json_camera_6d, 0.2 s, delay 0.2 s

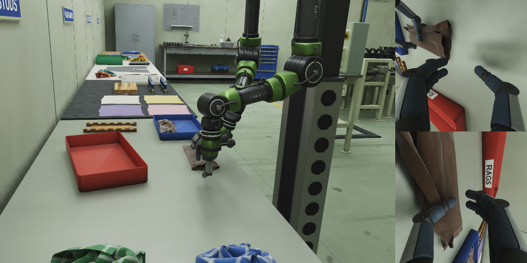R -3 68 1364, -84 54 -2, -50 -79 -36, 16, tips 0 -17 145, 12 17 147, -12 16 146. L 19 114 1169, -16 60 78, 15 80 -59, 50, tips 0 34 145, 12 -33 147, -12 -33 147. Base. Camera 1316, 4 -96 -29
{"right": {"position": [-0.003, 0.068, 1.364], "rotation": [0.213, 0.286, -0.934, -0.502, -0.789, -0.356], "gripper": 0.016, "thumb": [0.000, -0.017, 0.145], "index": [0.012, 0.017, 0.147], "middle": [-0.012, 0.016, 0.146]}, "left": {"position": [0.019, 0.114, 1.169], "rotation": [0.977, -0.026, 0.214, 0.149, 0.796, -0.587], "gripper": 0.050, "thumb": [0.000, 0.034, 0.145], "index": [0.012, -0.033, 0.147], "middle": [-0.012, -0.033, 0.147]}, "base": [0.000, 0.000, 0.000]}

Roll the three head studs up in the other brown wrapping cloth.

{"right": {"position": [-0.003, 0.060, 1.363], "rotation": [0.213, 0.288, -0.934, -0.502, -0.787, -0.358], "gripper": 0.022, "thumb": [0.000, -0.023, 0.147], "index": [0.012, 0.017, 0.146], "middle": [-0.012, 0.016, 0.146]}, "left": {"position": [0.019, 0.114, 1.169], "rotation": [0.977, -0.026, 0.214, 0.149, 0.796, -0.586], "gripper": 0.050, "thumb": [0.000, 0.034, 0.145], "index": [0.012, -0.033, 0.147], "middle": [-0.012, -0.033, 0.147]}, "base": [0.000, 0.000, 0.000]}
